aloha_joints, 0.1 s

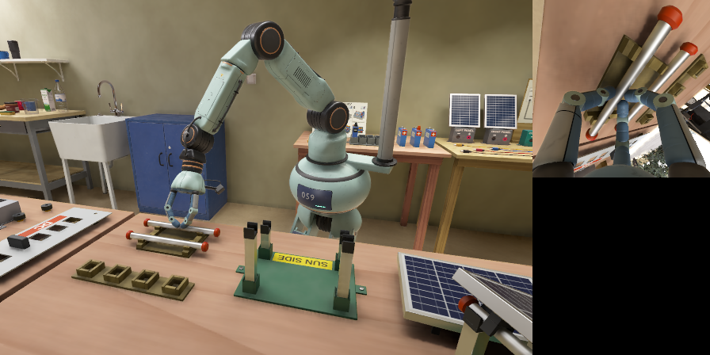R joints 26 38 103 -108 -25 70, 540 -179 35, 47 17 -87, 82 29 49, 12, tips 0 -18 146, 10 8 143, -9 8 143. Torso joints 254. Base. Camera 1002 410 416, -79 -52 -32, -56 83 1
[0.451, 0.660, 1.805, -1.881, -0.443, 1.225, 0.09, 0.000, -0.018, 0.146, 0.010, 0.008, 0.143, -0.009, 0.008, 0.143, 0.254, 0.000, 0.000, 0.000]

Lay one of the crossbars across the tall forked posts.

[0.451, 0.660, 1.805, -1.882, -0.443, 1.226, 0.00, 0.000, -0.009, 0.142, 0.005, 0.003, 0.140, -0.005, 0.003, 0.140, 0.254, 0.000, 0.000, 0.000]
